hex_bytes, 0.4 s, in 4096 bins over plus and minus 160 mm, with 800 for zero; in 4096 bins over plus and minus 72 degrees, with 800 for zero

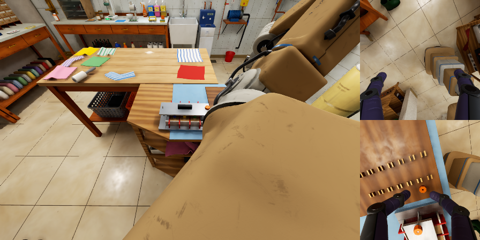R 285 428 434, 1 100 -1, -35 0 -94, 36, tips 0 -27 146, 0 26 147. L -443 227 -210, 0 100 0, 50 0 87, 126, tips 0 75 146, 0 -74 147. Base. Head -60 50. Camera 565, 0 77 64, 100 0 0

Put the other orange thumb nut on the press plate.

80A8117F7800800800B648008008008008008007F17EE7FE8008008000008008008008008008009B2911800800800
